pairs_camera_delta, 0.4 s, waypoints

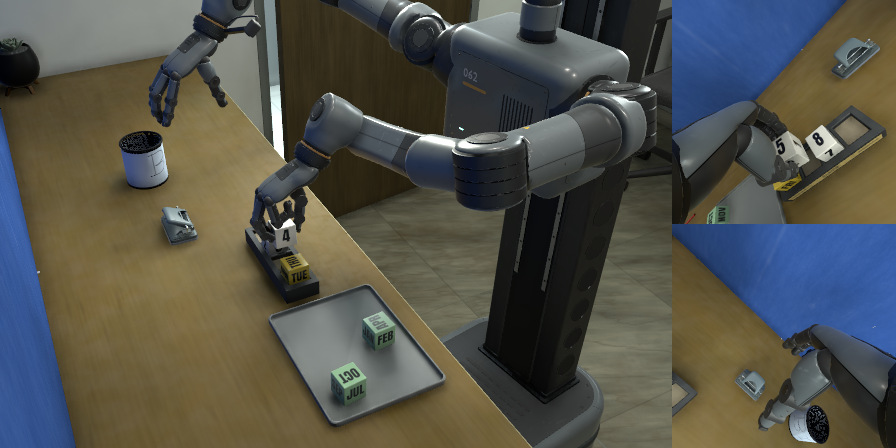R -265 -213 1307, 1 82 58, -82 34 -46, 96, tips 17 -13 122, 29 106 123, 6 107 125, -18 107 121. L -98 8 1268, 4 87 49, 92 -23 33, 34, tips 16 -20 123, 26 -71 125, 6 -71 124, -13 -42 57. Base. Camera 836, -1 -82 -57

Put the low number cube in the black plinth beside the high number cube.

R: position x=+0 y=+0 z=-1 | L: position x=+0 y=+22 z=+19 rotation rx=-0.2 ry=-1.1 rz=-1.3 grip=-15 thumb thumb_x=+2 thumb_y=-22 thumb_z=-5 index index_x=-1 index_y=+12 index_z=-3 middle middle_x=+0 middle_y=+11 middle_z=-3 ring ring_x=+0 ring_y=+0 ring_z=+0 | base forward=+0 left=+0 turn_left=+0.0
